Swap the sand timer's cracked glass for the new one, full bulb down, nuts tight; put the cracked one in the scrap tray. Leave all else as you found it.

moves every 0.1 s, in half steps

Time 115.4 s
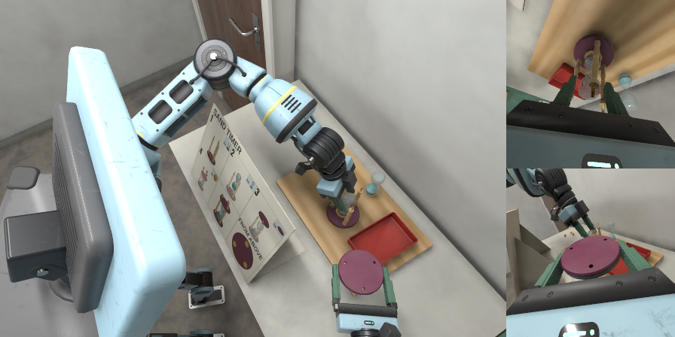C560 R542676281508514599600500491095e482686176 L546694329536591479551500586050e467620384

hold
L500500500500500500483
hold
hold
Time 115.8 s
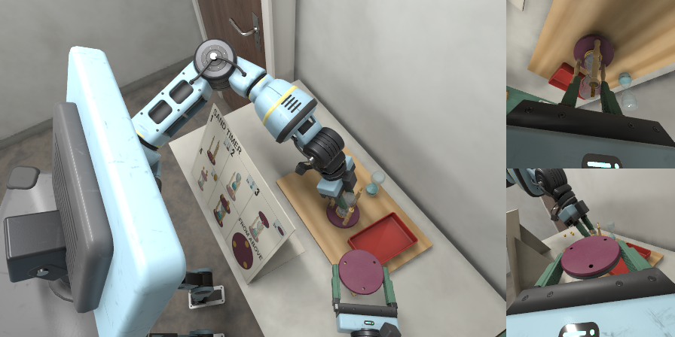C560 R542676281508514599600500491095e482686176 L546694329537591479551500586036e467620384

L500500500499500502496
hold
L500500500500500500500
hold
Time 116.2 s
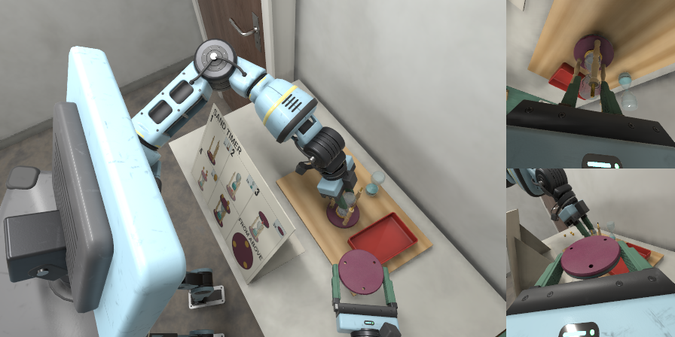C560 R542676281508514599600500491095e482686176 L546694329536591478551500586035e467620384

hold
hold
L500494500
L500486500
L500476500
